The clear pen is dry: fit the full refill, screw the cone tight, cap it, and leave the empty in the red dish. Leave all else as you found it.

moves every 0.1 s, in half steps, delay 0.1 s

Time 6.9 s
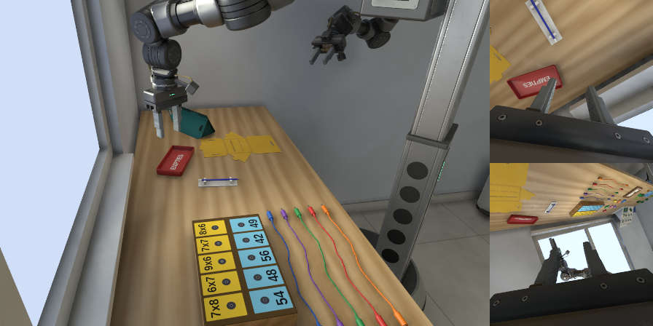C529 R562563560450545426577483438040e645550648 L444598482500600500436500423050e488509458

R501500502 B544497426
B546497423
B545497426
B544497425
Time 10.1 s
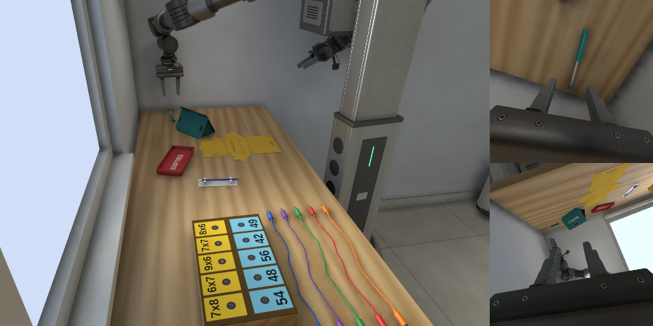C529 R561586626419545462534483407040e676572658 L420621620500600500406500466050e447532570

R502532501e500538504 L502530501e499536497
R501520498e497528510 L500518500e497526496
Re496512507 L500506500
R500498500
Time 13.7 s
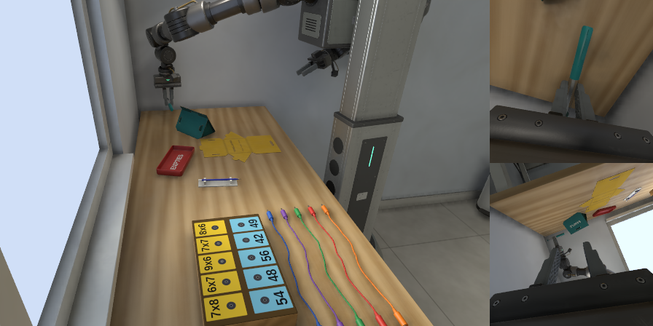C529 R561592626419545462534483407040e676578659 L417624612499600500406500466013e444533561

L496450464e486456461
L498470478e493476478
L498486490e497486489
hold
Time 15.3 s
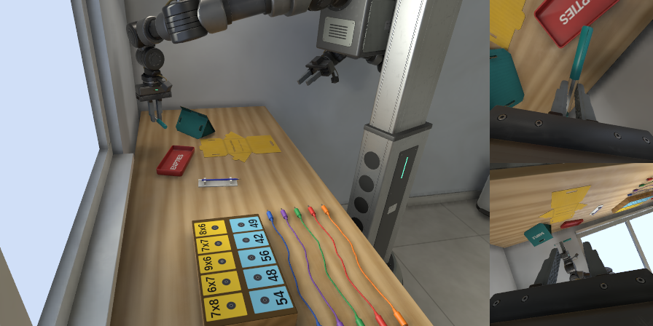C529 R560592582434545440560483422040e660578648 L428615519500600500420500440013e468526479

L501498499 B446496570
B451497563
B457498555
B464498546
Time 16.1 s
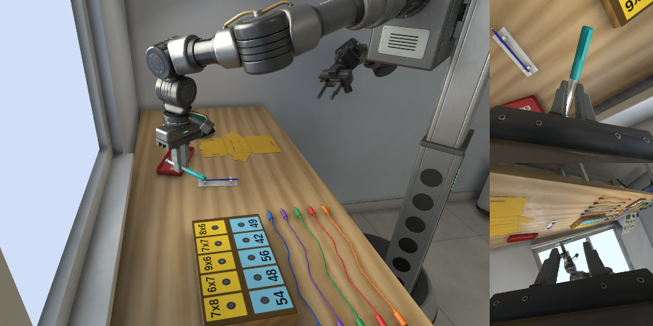C529 R572591544452545425579483440040e650578635 L461614448500600501439500421013e510526420

B502500514
B502500525
L502498495 B502500534
L503500492 B503500542
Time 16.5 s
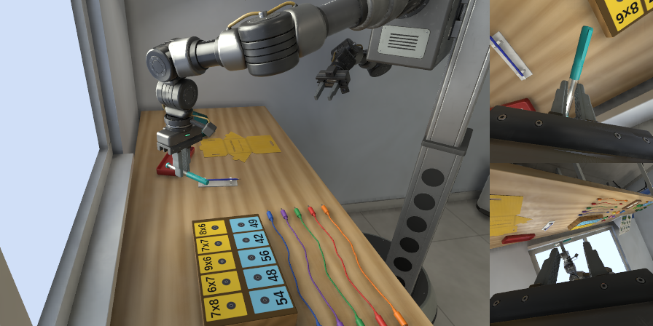C529 R569592541457545422582483445040e642578636 L465614439500600500444500417013e515526413

B503500549
R498500501 B503500555
B504500561
L501498497 B505500566
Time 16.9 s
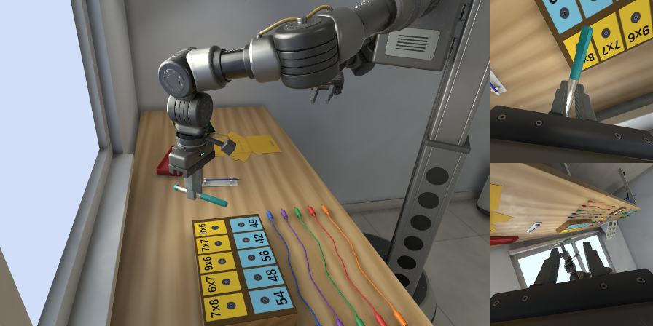C529 R565592530471545416590483460040e621578635 L478614412500600500458500409013e532526395

B505500572
B505500576
L502500500 B505500579
B505500581
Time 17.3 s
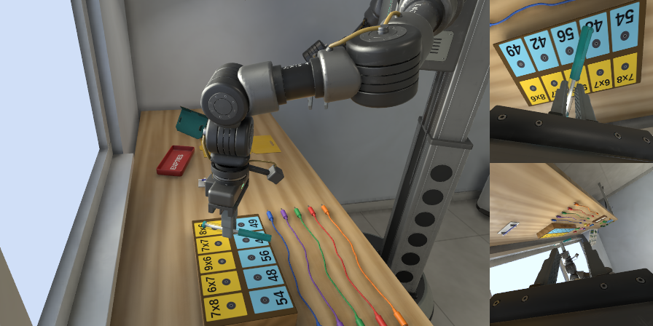C529 R561592514490545411597483481040e593578629 L504614379500600500480500402013e560526375

B505500582
B505500582
B506500582
B506500580
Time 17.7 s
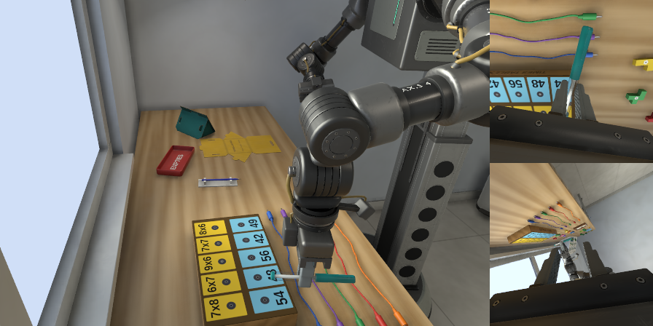C529 R562592496512545412598483505040e564578616 L539614351500600500504500400013e595526361

R500500500 B505500577
B505500573
B505500566
B504500562
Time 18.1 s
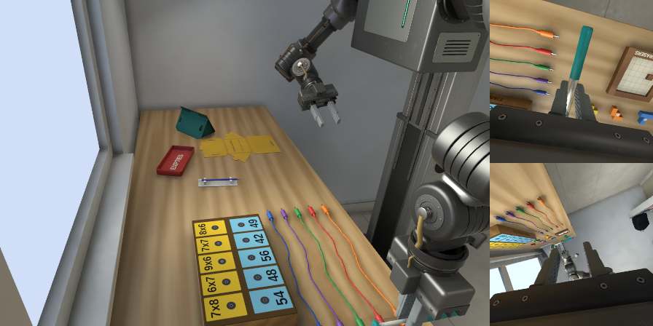C529 R566592480531545417595483527040e542578598 L576614335500600500526500403013e628526356

R499500502 B503500555
L499498502 B503500548
L499498502 B503500540
R499500502 B503500531
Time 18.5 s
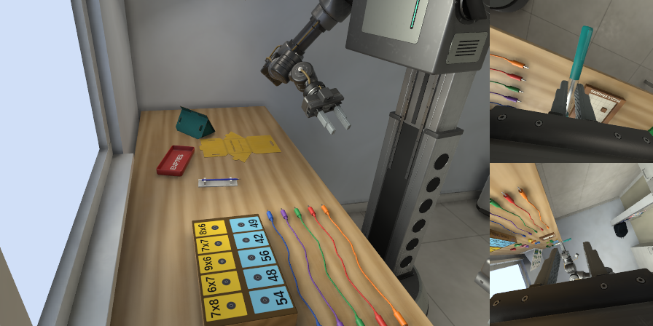C529 R571592471544545422590483540040e530578583 L602614328500600500540500408013e651526357

L496500502 B502499522
B501499513
R499500502 L497498501
hold
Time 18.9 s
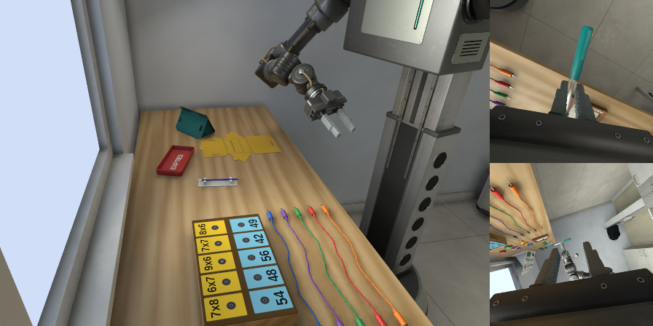C529 R573592468547545424588483545040e526578579 L610614327500600500544500410013e657526358

hold
hold
hold
hold
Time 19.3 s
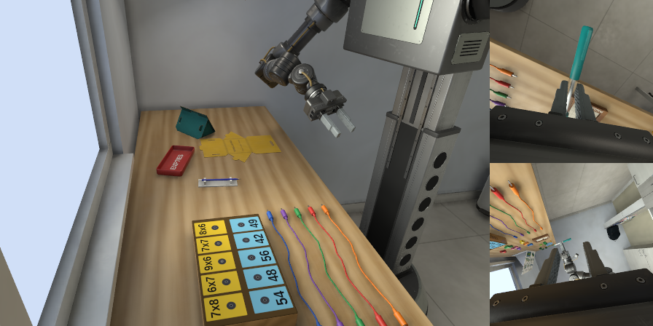C529 R572592468547545424588483544040e526578579 L609614327500600500544500410013e657526358

R497500501 B500500500
R487498498 L497500505500506500500
R472498495499498502500 L494500513502512501500
R448498491498496506500 L488500521503522502500
R425496485497494508500 L484500528506530502500
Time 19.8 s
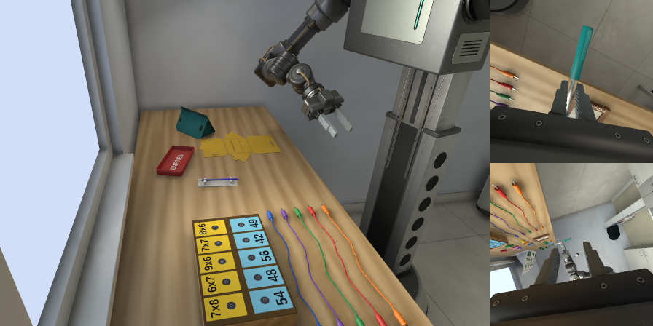C529 R568591468547545424588484545040e523575579 L608614329499600501538501408013e657526358

R410494483497494508500 L481502531508536503500e494492498
R400494480496494509500 L481502535508538506500
R399496482496492509500 L481500535507538504500
R406498482496492509500 L484502535507538504500
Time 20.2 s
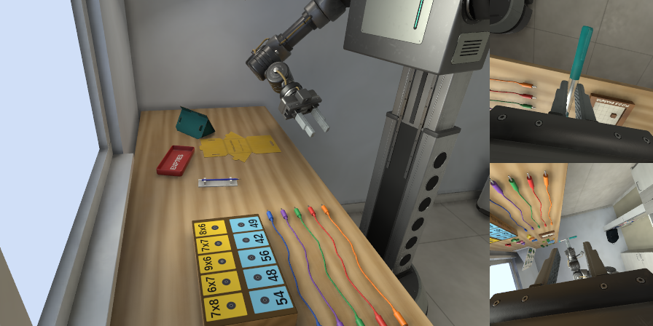C529 R548590464548546425586491550040e514567576 L604615336497600506512506401013e656526358

R423506479497494508500 L482502534505538506500
R444514476497496505500 L481502535507536507500
R477524477 L481500535507536507500
R501528481 L481500535505538506500
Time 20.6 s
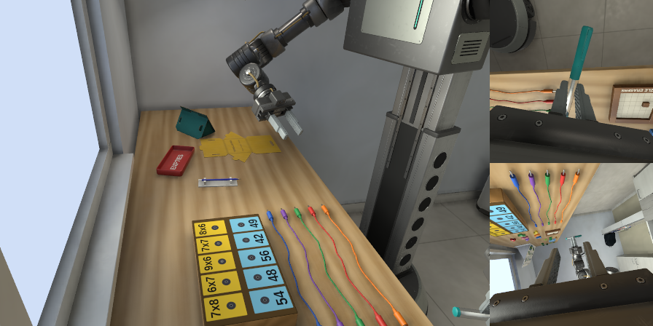C529 R533592459549546426584496554040e510563570 L600615343496599512484511402013e655526358

R508520488 L481500535504538508500
L481500535506538509500
L481502535506538509500
L479502534505536511500
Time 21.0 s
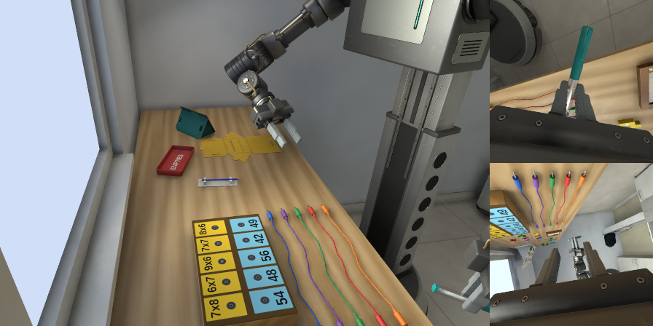C529 R534596457549547426584496554040e511565569 L596615351494598517456513411013e653528358

L479500534505536511500
L481500535505538511500
L482500534504538512500
L482502534504536512500
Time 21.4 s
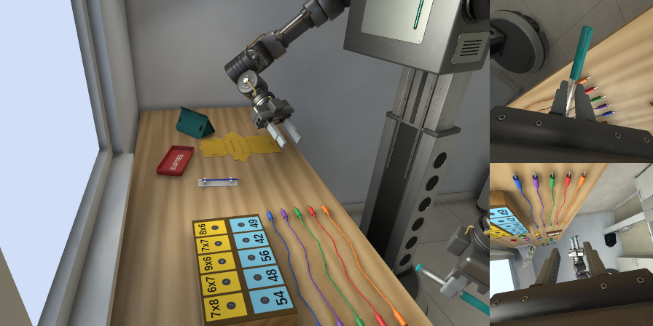C529 R534596457549547426584496554040e511565569 L592616358492597523432511427013e652529358

L482502534504536512500
L481500535504536512500
L481500535504536512500
L479500534503536514500
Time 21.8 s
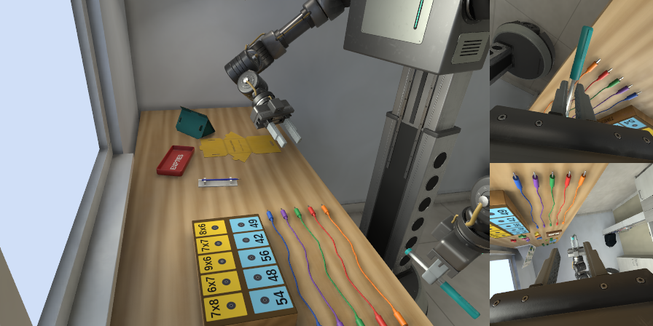C529 R534596457549547426584496554040e511565569 L588616365490596528414506449013e650530359

L479500534503536514500
L482500534503536514500
L482500534503536514500
L481502535503536517500
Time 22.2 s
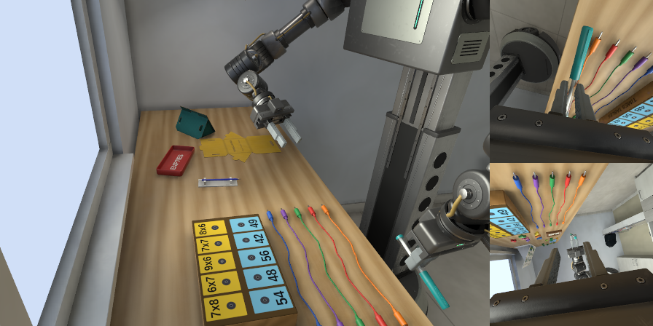C529 R534596457549547426584496554040e511565569 L584616372488594533404497474013e648532359

L481502535503534517500
L481500535503534517500e488500499
L482500534502534516500
L480500533500534517500
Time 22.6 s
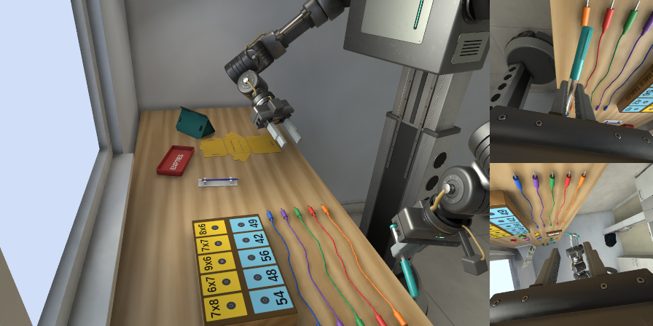C529 R534596457549547426584496554040e511565569 L579616380486591538401485500013e646533359

L481500535502534518500
L481500535502534518500
L482500534502534518500
L482500534501534520500
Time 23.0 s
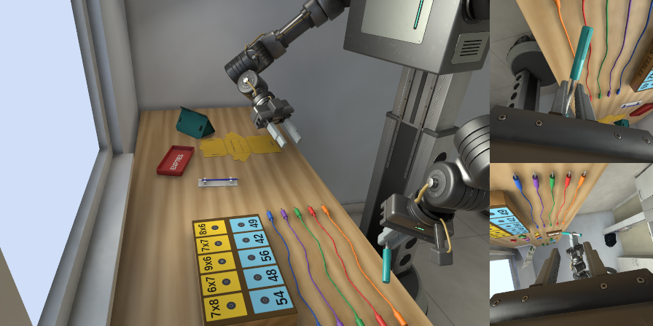C529 R534596457549547426584496554040e511565569 L575617387484589543407472524013e643535360

L481502535501534520500
L481502535501532520500
L480500533501532520500
L480500533500532522500
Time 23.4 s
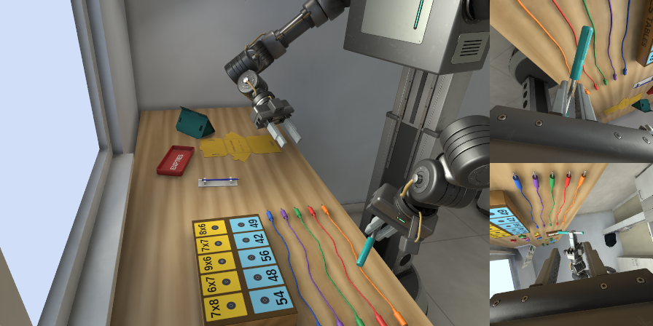C529 R534596457549547426584496554040e511565569 L571617395483586547421459546013e640537361

L481500535500532522500
L481500535500532522500
L482500534501532523500
L482500534501532523500
